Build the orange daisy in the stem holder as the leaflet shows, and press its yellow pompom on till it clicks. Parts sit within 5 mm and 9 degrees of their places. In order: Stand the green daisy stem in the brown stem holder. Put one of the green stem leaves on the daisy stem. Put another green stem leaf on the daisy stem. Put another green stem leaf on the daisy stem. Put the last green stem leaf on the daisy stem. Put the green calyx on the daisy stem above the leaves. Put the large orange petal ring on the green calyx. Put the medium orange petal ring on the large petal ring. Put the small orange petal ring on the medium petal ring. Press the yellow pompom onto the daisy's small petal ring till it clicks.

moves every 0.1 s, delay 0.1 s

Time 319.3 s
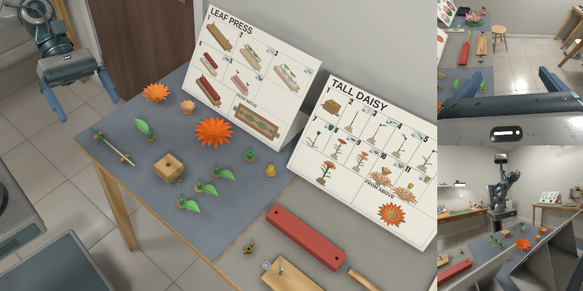C551 R436655395552546428427480435110e319612433

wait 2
R500500500503501499500
R500501500506502498500
R499502501510503496500e500491488
R499504502515505495500
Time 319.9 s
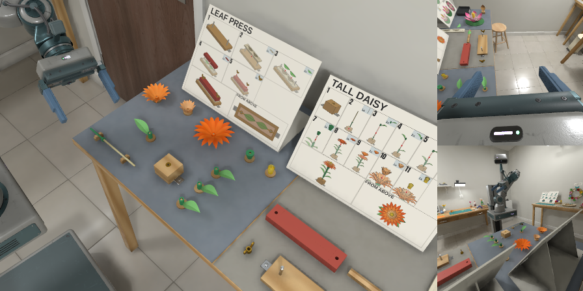C551 R436655396552550431425489435110e319610431

R498505502519507494500e503484478
R499506502522509494500e505481473
R499508504525511494500e507479469
R499510505528514495500e510478467
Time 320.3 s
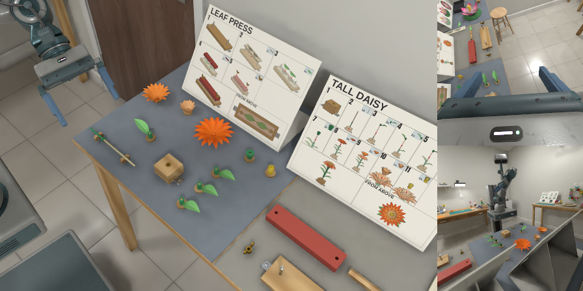C551 R435658397549566443417516446110e321602420

R499512507531517496500e514478464
R500515508533520498500e519478460
R500517510533523501500e524479459
R500519513533526504500e529481458
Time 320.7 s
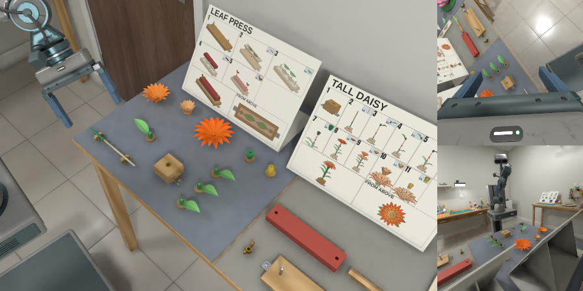C551 R435664401537588471407536492110e328593404

R500522515532528507500e534484459
R500524517531531511500e540487461
R500525518529533514500e544490463
R499527520526534518500e548494467
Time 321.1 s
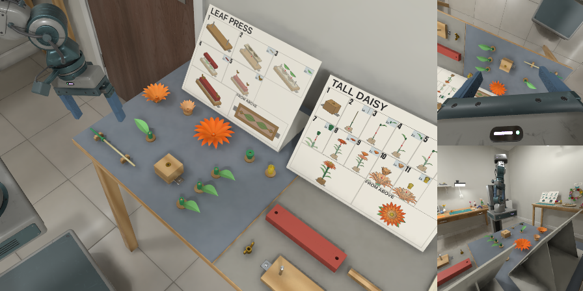C551 R435673407517598498411517542110e344587387

R497528522522535522500
R497529523518535524500
R497530523514535526500e555507483
R496532523510534528500e555511490
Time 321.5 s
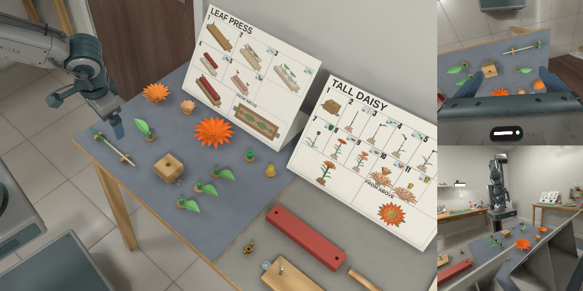C551 R434686417489596525447473580110e367588376

R495533524506533529500e554515497
R494532522503531530500e551517500
R493532520500529529500e548519504
R494532518497527528500e544521508
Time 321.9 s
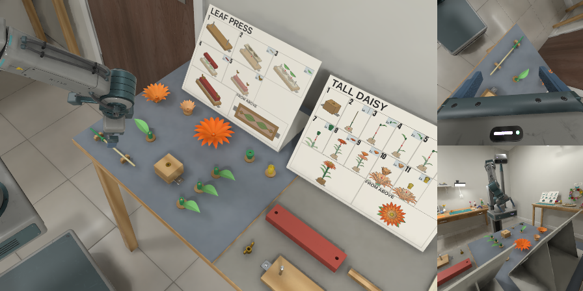C551 R431702428462582543511458590110e390596376

R493531517494524526500e540522511
R493530515493521524500e535521512
R492528513492519522500e530521513
R493525510492517519500e525519513
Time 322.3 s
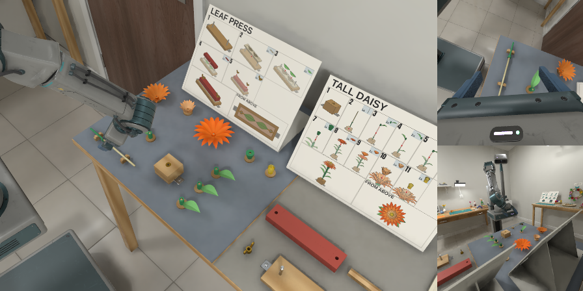C551 R428715434449571549550479584110e405605381

R493522509493514516500e520517512
R494519507493511513500e517515511
R496515505494509511500e513512509
R497511503496506507500e509508507
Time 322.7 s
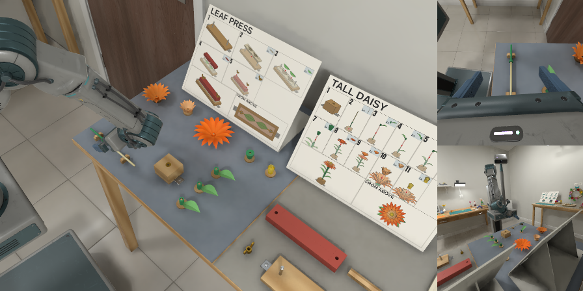C551 R426722437444565551566497575110e413612386

R498507501498503504500
R499502501499502502500
hold
hold
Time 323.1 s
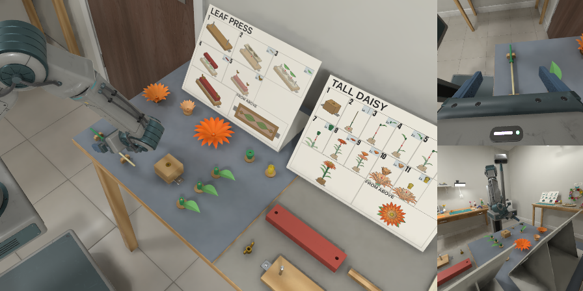C551 R426723437443564552567500574110e415613387

hold
R495512504500500499460
R491523509500500499460
R489527512500500500460
R489526512501500500460
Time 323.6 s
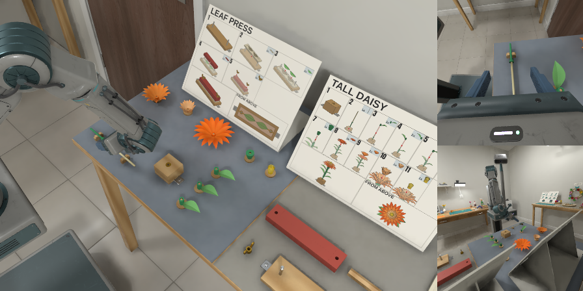C551 R423731440444565552567500574053e418617389

R490524509500500500473
R492521508
R493517507500500499500
R494513505
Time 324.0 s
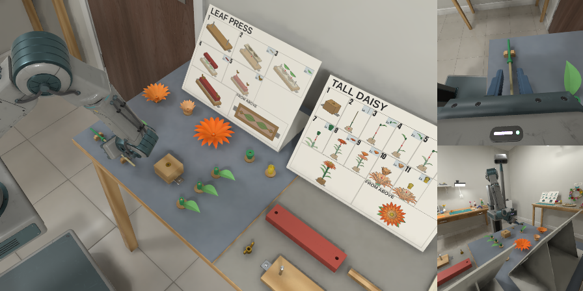C551 R419739444444564552567500574026e423623391

R497507502
hold
R500500500
R500500500
R500500500500500500474
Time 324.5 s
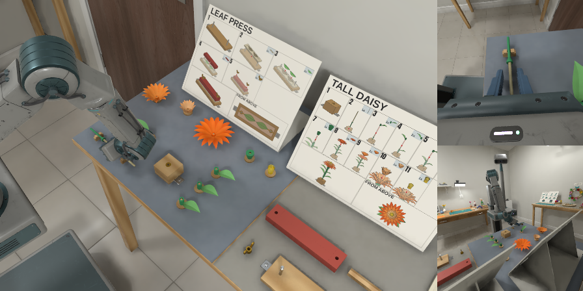C551 R418742445444565552567499574026e424624392

hold
hold
hold
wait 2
R504480498498500498500
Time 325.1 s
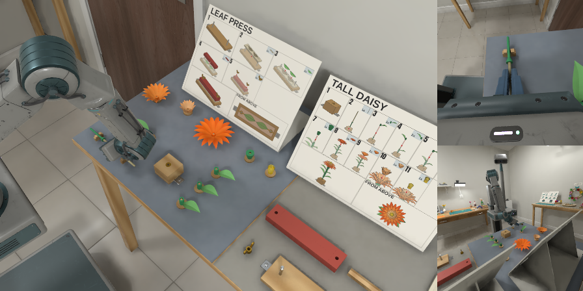C551 R418742445444565552567499574005e424624392

R509461496495501495500
R514461494492502491500
R519473492489502489500
R523482491488502488500
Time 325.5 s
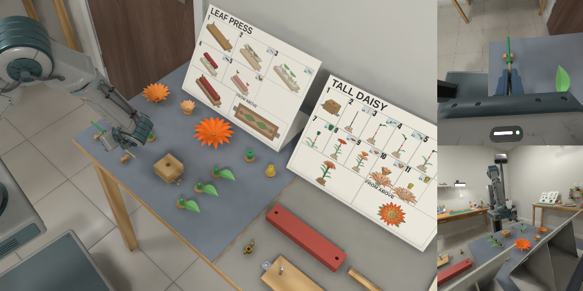C551 R424728442454576545569499572005e410610393

R523485490487502487500
R522487490487502487500
R522489490487502486500
R522490490487502487500
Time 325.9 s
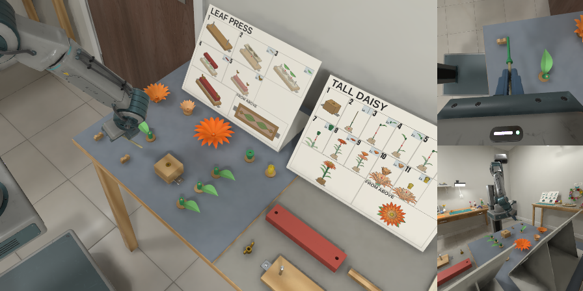C551 R432722438468589533571499570005e399603396

R522491489487503487500
R522491489486503487500
R522491489486502487500
R522491490486502488500
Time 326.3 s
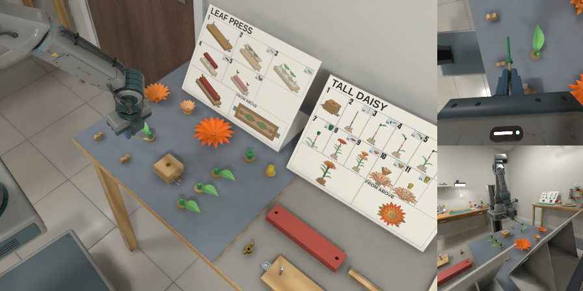C551 R442718434487598515574499568005e391600401

R521492490486502488500
R520492490486502488500
R520491490486502488500
R520492490486502488500
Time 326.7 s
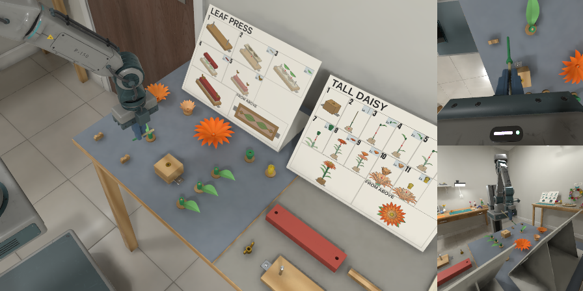C551 R452714429507599492576499565005e386599407

R519493490486501488500
R518493490486501488500
R517493491486502488500
R516494491485502488500e493509523
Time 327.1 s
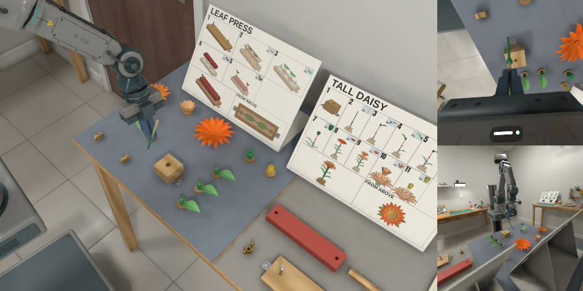C551 R460711424523593472578499563005e383602416

R515495492485501488500
R514496492485501488500
R512496493486501489500
R508497496491501493500
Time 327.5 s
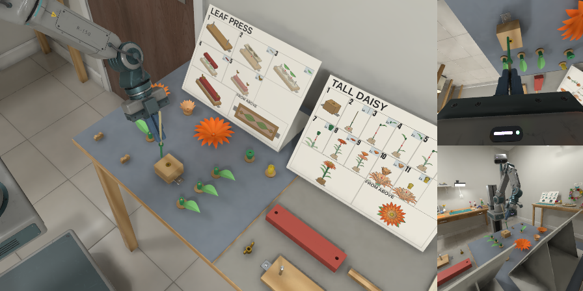C551 R465709422536582455579499562005e380607427

R504499497496500496500
R501500498
hold
hold
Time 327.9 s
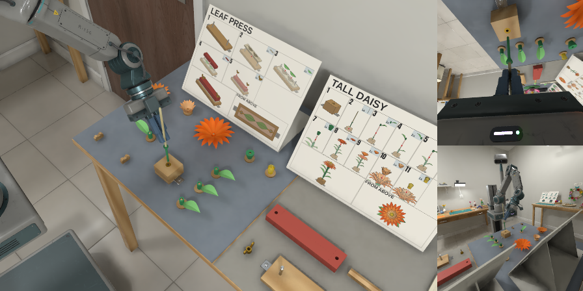C551 R467709421540577450579499561005e379608429

hold
R500506501
R499512501
R499514501
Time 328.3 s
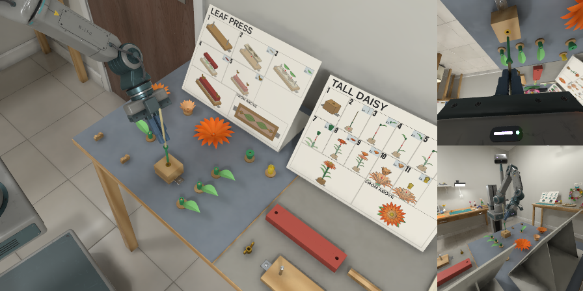C551 R466711421540577450579499561005e379609430

R500512501
R500516500
R500522500
R500520500
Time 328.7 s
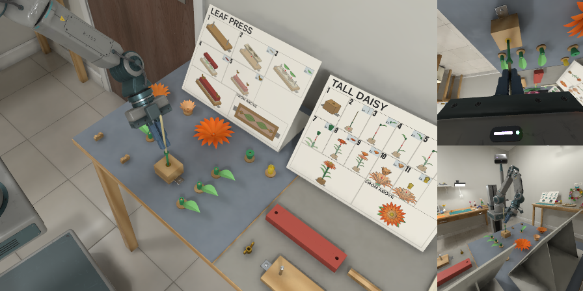C551 R466719421540577450579499561005e381614434

R500513500
R500506500
R500502500
hold
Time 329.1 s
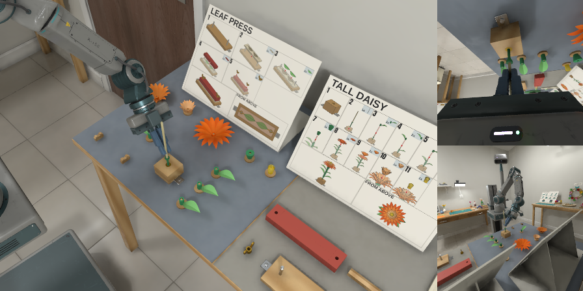C551 R466722421540577450579499561005e382616436

hold
R500500500500500500516
hold
hold
hold
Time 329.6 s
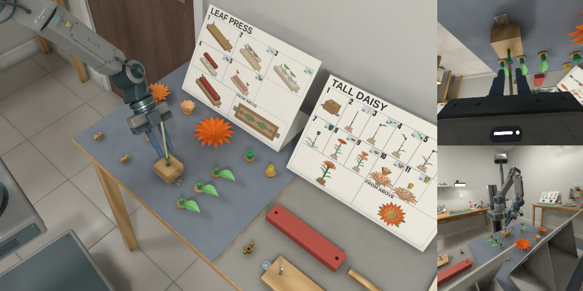C551 R466723421540577450579499561021e382616436

hold
hold
R486500510501502501500
R473500517502504502500
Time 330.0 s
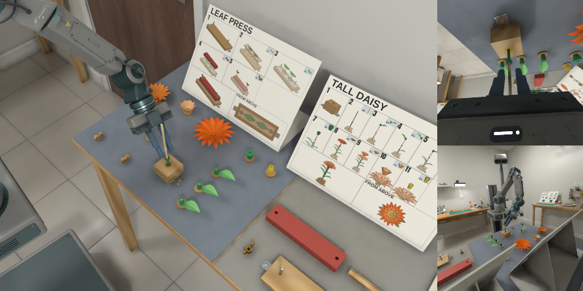C551 R466723421540577450579499561021e381615437

R468501505505509503500
R470503486507514505500
R474503474509516505500
R476502472510516505500
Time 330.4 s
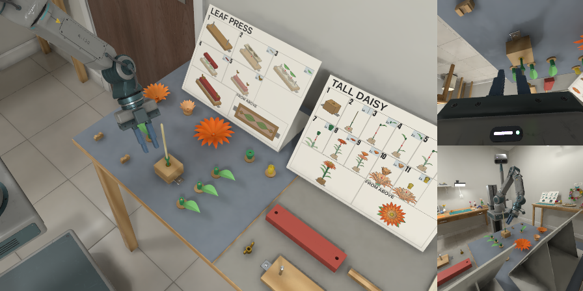C551 R453723421528583452588499548021e379610431

R477502472510516505500
R478503472510516505500
R481503476510516504500
R486502480510516502500
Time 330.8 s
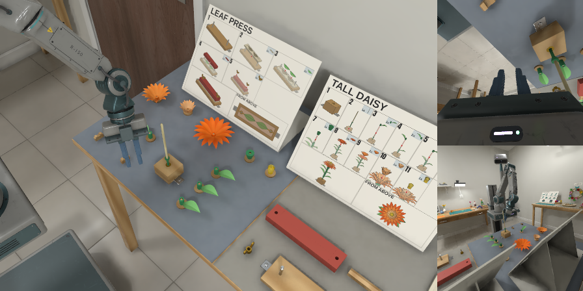C551 R443725409512591460596499526021e381604420

R490502483510516502500
R493503486510515502500
R496503490510515501500
R498503492510516500500
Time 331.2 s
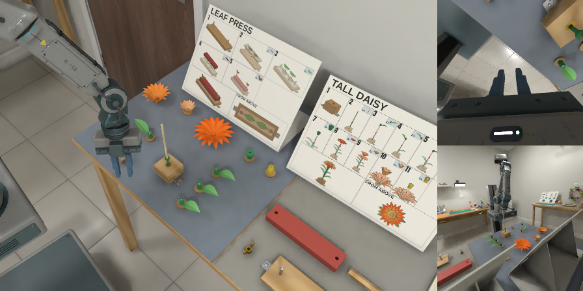C551 R439726403502596473600499503021e384600411

R500503493510516499500
R502503495510516499500
R503503496510516499500
R503503496510516498500
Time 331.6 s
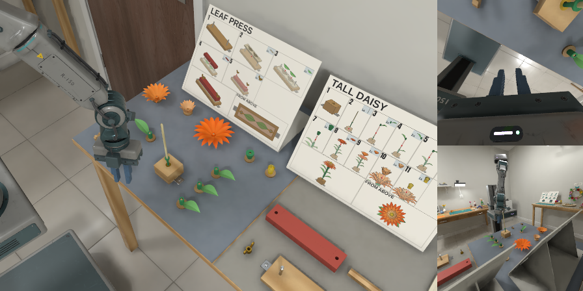C551 R440727400498599488598499479021e388599404

R505503496509516497500
R506503497509516496500
R507503499509516496500
R507502498509516496500
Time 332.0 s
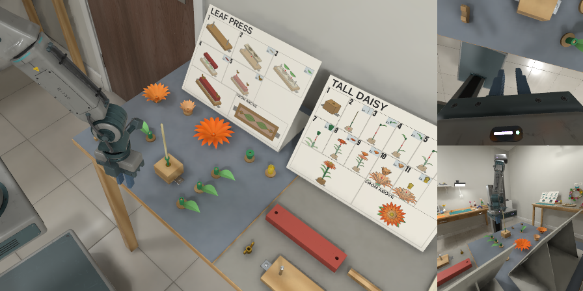C551 R442728399501600502590499456021e390599398

R508502499509516495500
R509502499508516494500
R510503499508516494500
R510503499507516493500
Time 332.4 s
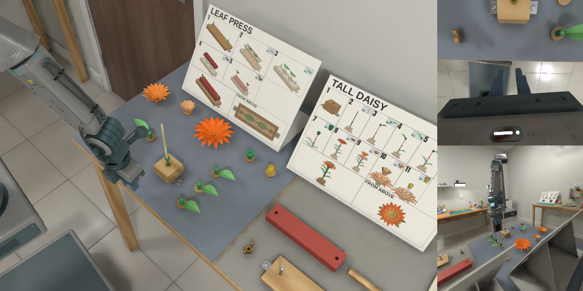C551 R446729398512598514575500434021e392598392

R511502499507516493500
R510502500507515493500
R510502500506514493500
R509502500504512494500
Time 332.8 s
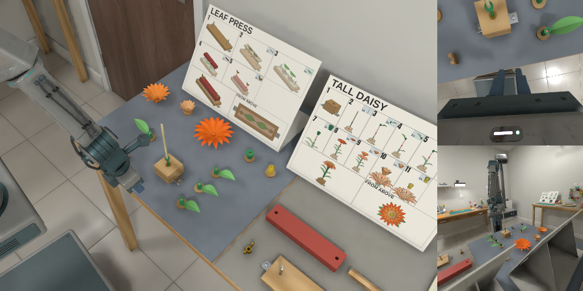C551 R451730398526595519558500419021e394598383

R507502500503511495500e507503461
R504503499502508496500e509506450
R505500498503506496500e508508449
R507498501503506496500e506509459
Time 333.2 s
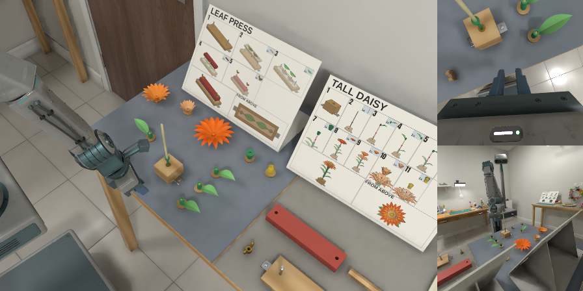C551 R453732397534592518547500412021e397600365

R507498502502506496500e506509468
R505500501502505497500e506509474
R506500501503508496500
R510501500503512493500
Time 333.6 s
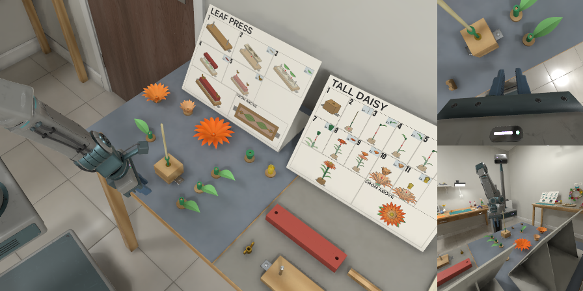C551 R455731397540590517540500408021e400604353

R513502499503515491500
R514502499503516490500
R513501500502516490500
R513501500501516490500
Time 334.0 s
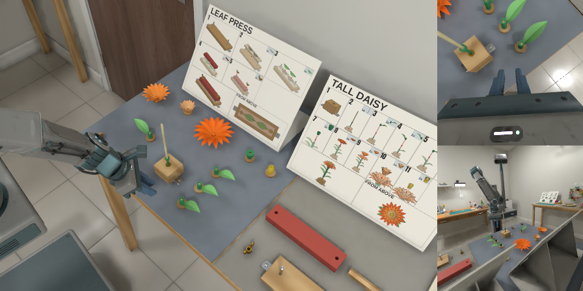C551 R461732397556582509515501401021e407613343

R513502499501516490500
R513502499500516490500
R513501498499516490500
R513501498499516490500
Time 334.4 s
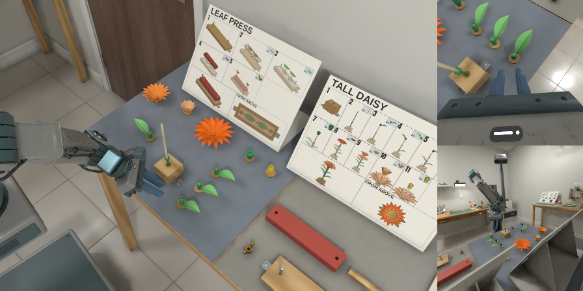C551 R466732396567574497494501400021e416621345

R510501498499513492500
R506501499499508496500
hold
hold
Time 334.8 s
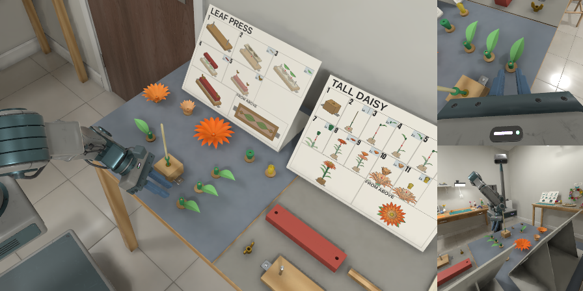C551 R470733396572568485478501402021e421625349

R500500500500500499500
R500500500
hold
R504504498
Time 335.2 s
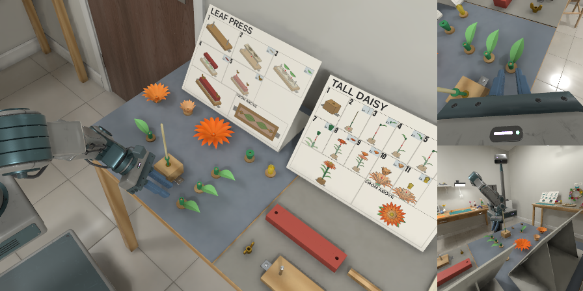C551 R470733396572567485478501402021e421626349

R511512497
R515517496
R513516497
R510512498
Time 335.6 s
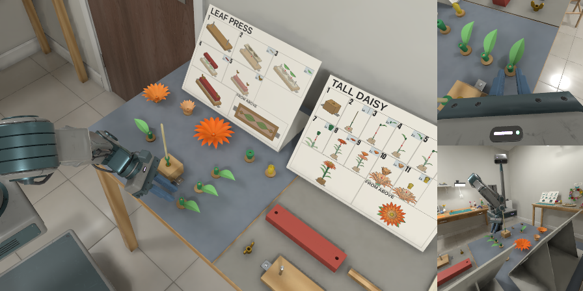C551 R475739394572567485478501402021e425631348

R509510498
R506507499
R503503500
hold
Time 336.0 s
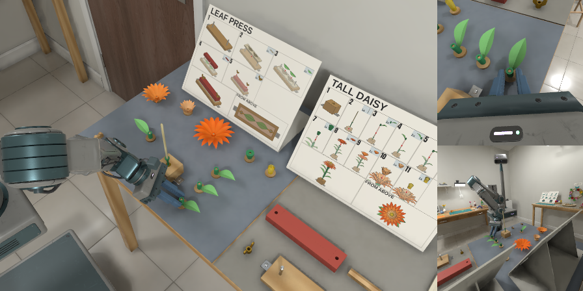C551 R478742394572567485478501402021e427634348

hold
hold
R500500499500500500488
hold
